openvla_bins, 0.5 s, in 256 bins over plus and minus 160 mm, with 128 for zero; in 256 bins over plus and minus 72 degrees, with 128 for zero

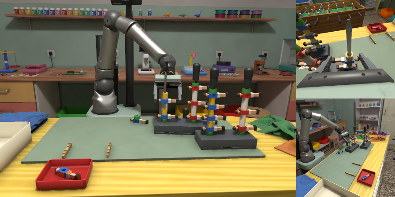R 80 2 922, -5 77 -64, -100 -3 5, 88. Base. Camera 393, 1 -96 -27

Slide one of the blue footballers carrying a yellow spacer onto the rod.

128 146 133 128 128 128 180 128 128 128
